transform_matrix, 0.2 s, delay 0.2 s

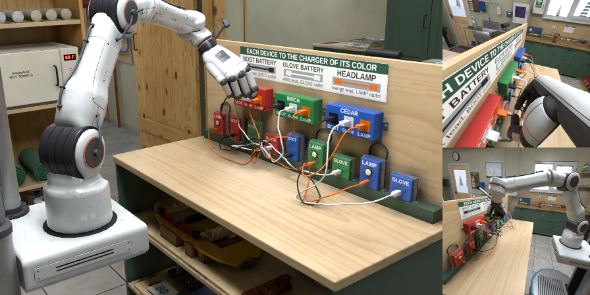R 717 195 222, 45 6 -89, -4 -100 -9, 3, tips 25 49 155, 25 84 157, 9 62 106, -14 58 94, -31 56 84. Base. Camera -312 -1111 570, 55 78 -30, 81 -58 -2
matrix: 0.894 -0.038 0.446 0.717 -0.074 -0.995 0.063 0.195 0.441 -0.089 -0.893 0.222; gripper: 0.003; thumb: 0.025 0.049 0.155; index: 0.025 0.084 0.157; middle: 0.009 0.062 0.106; ring: -0.014 0.058 0.094; little: -0.031 0.056 0.084
base: 0.000 0.000 0.000

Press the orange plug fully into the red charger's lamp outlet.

matrix: 0.894 -0.038 0.446 0.726 -0.073 -0.995 0.063 0.194 0.441 -0.089 -0.893 0.212; thumb: 0.024 0.049 0.155; index: 0.025 0.085 0.157; ring: -0.014 0.058 0.093; little: -0.030 0.056 0.084
